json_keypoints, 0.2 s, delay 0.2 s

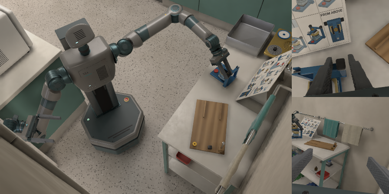R 392 -350 297, 56 82 -8, 83 -56 3, 128. L 535 759 137, 63 15 -76, 23 -97 0, 37. Base. Camera 1214 -120 1551, -49 20 -85, 49 87 -8
{"right": {"points": [324.3, -448.8, 307.3, 330.5, -308.4, 295.2, 452.9, -391.5, 299.7]}, "left": {"points": [459.0, 741.3, 227.9, 541.5, 731.3, 136.9, 528.5, 786.6, 136.7]}, "base": [0.0, 0.0, 0.000]}

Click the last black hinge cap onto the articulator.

{"right": {"points": [324.4, -448.6, 307.2, 330.6, -308.2, 295.2, 453.0, -391.3, 299.8]}, "left": {"points": [465.2, 739.6, 269.6, 548.1, 730.6, 178.8, 534.4, 785.8, 178.6]}}
